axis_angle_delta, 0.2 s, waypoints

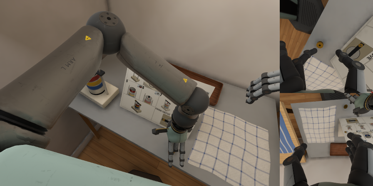R 403 -300 393, 1 0 -100, 24 97 0, 112, tips 0 -65 145, 23 64 147, 0 64 147, -23 64 147. L 346 -76 89, -1 0 -100, 97 26 -1, 51, tips 0 35 145, 23 -102 129, 0 -33 146, -23 -102 130. Base. Camera 127 15 689, 59 15 -80, 24 -97 0

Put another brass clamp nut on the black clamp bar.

right position: 0.0 0.1 0.0; rotation: -0.06 -0.15 0.99 0.5; gripper: 11.3; thumb: 0.0 0.0 0.0; index: 0.0 0.0 0.0; middle: 0.0 0.0 0.0; ring: 0.0 -0.1 0.1
left position: -1.9 -2.3 -4.0; rotation: 0.03 0.02 1.00 1.3; gripper: 5.2; thumb: 0.0 0.1 -0.1; index: 0.0 0.0 0.0; middle: 0.0 0.0 0.0; ring: 0.0 0.0 0.0
base: 0.0 0.0 0.0
